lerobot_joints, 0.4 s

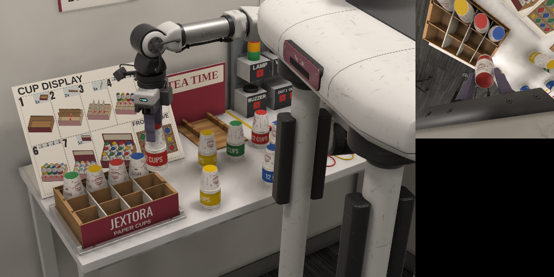R joints 6 108 -82 111 -70 91 45, 510 354 220, 0 0 -100, 88 -47 0, 42. Torso joints 633. Base. Camera -751 534 869, 86 -21 -47, -25 -97 -1
{"j1.pos": 5.8, "j2.pos": 107.6, "j3.pos": -82.0, "j4.pos": 111.3, "j5.pos": -70.5, "j6.pos": 90.7, "j7.pos": 45.0, "grip.pos": 38, "t1.pos": 632.7, "forward.pos": 0.0, "left.pos": 0.0, "turn_left.pos": 0.0}

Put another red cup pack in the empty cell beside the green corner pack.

{"j1.pos": -10.6, "j2.pos": 106.4, "j3.pos": -88.5, "j4.pos": 96.6, "j5.pos": -73.4, "j6.pos": 89.4, "j7.pos": 45.5, "grip.pos": 35, "t1.pos": 632.6, "forward.pos": 0.1, "left.pos": 0.0, "turn_left.pos": 0.0}
